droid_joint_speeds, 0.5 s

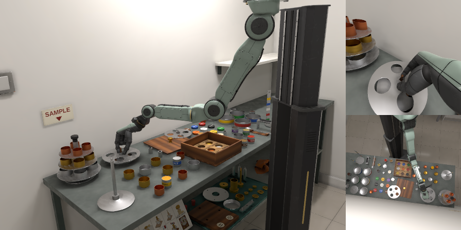R joints 29 22 69 9 -50 19, 699 -271 51, 26 26 -93, 71 -70 0, 9, tips 20 37 149, 20 77 151, 8 53 80, -14 49 72. Torso joints 760. Camera 683 1171 657, -17 -94 -28, -98 19 -4

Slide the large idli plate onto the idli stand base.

[0.00, -0.01, 0.22, -0.02, -0.20, 0.04, 1.00, 0.000, 0.000, 0.000, 0.000, 0.000, 0.000, 0.000, 0.001, -0.002, 0.000, 0.000, 0.000, 0.000]
